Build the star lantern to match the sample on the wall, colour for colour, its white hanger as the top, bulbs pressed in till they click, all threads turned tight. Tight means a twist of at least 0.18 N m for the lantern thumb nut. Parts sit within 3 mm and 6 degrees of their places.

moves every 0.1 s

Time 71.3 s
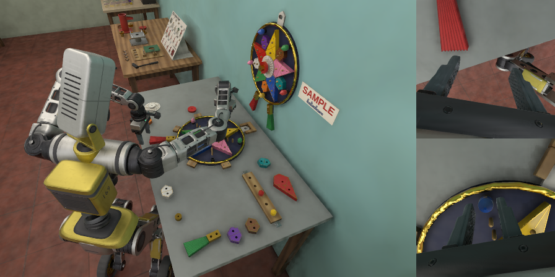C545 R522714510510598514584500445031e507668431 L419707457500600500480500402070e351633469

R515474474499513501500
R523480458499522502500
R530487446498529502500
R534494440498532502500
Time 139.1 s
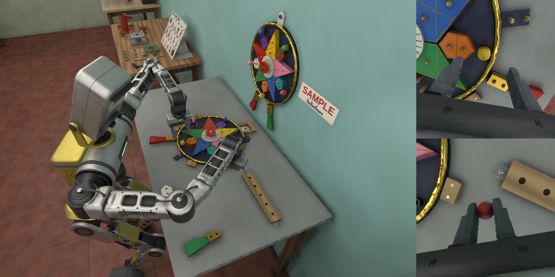C545 R526711417515595527588500453021e478667343 L464706462500600500406500466062e427648524

R452502546500466501500
R455506542500469500500
R461512536501474500500
R473516525501482500500
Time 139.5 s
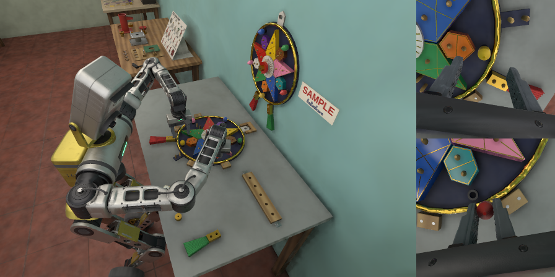C545 R507714435501595531600500498021e477670352 L464707462500600500406500466062e427648524

R486514513500490500500
R495508505
R499503501
hold
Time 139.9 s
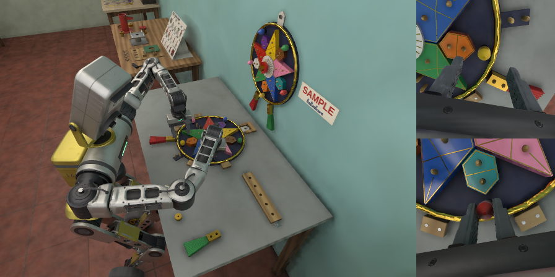C545 R503718439498595531600500507021e477672355 L464707462500600500406500466062e427648524

hold
hold
R501501500
R502502499
R501503500
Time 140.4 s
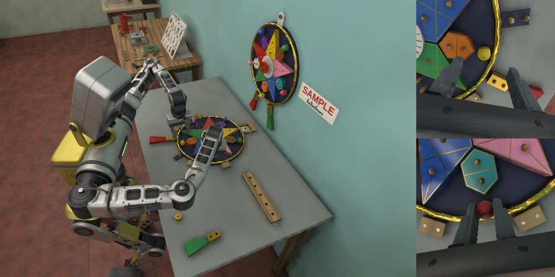C545 R503718438498595531600500506021e477672355 L464707462500600500406500466062e427648524

R501504500
R500505500
R500505500
R500504500
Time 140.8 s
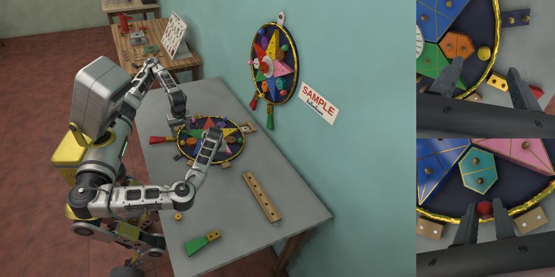C545 R503720438498595531600500506021e477673355 L464707462500600500406500466062e427648524

R500504500
R500505500
R500505500
R500504500
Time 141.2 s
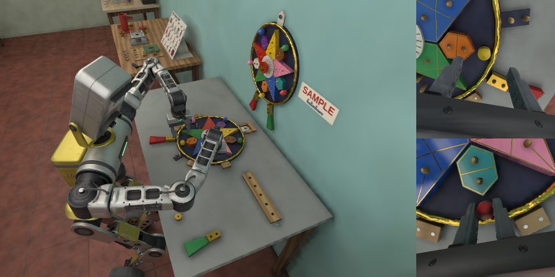C545 R503722439498595531600500506021e477674355 L464707462500600500406500466062e427648524

R500504500
R500505500500500501500
R500507500
R500509499
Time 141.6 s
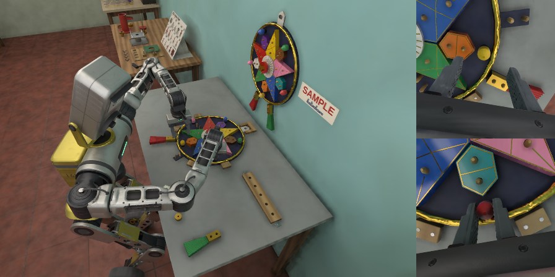C545 R503722439498595532600500506021e477675355 L464706462500600500406500466062e427648524

R499511499
R500512499
hold
R500511499
R500501500499500500500
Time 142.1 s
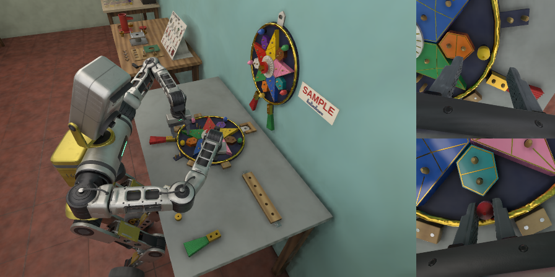C545 R503723439498595532600500506021e477675355 L463706462500600500406500466062e427648524

hold
hold
hold
hold
hold
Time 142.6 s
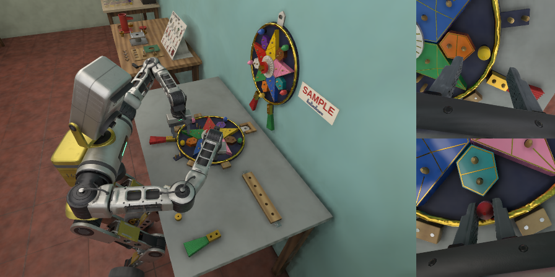C545 R503723439498595532600500506021e477675355 L464706462500600500406500466062e427648524

R500501499499500501510
hold
hold
hold
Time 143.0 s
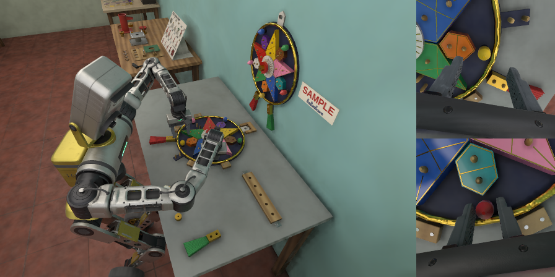C545 R503723438497595531600501506031e477675355 L464706462500600500406500466062e427648524

R500491501 L499500497
R500476501 L498500490
R500468495500502500500 L497500480
R500471485499505500500 L495500468
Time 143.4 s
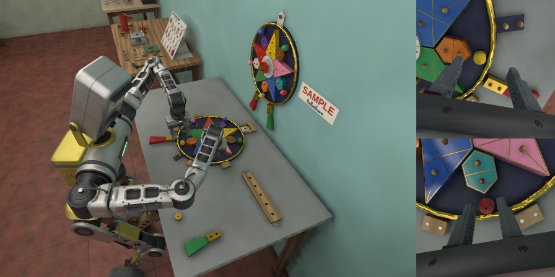C545 R503715438498595531600501505031e477670354 L463706458500600500406500466062e431646522

R501480470497510500500 L494500459
R501488452495516500500 L493500455e536475466
R501494439494521501500 L493500454e535475461
R500498433494523502500 L493500454e533479458
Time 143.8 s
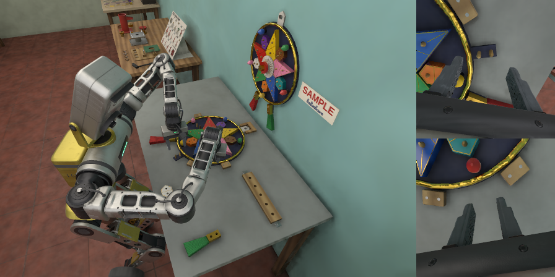C545 R504708419504597525599500483031e477666338 L460706439500600500406500466062e447635508

R500500432493523502500 L493501455e530483455
R499501431493524503500 L493501454
R499502431494524503500 L493504454
R499504431494524504500 L493510454
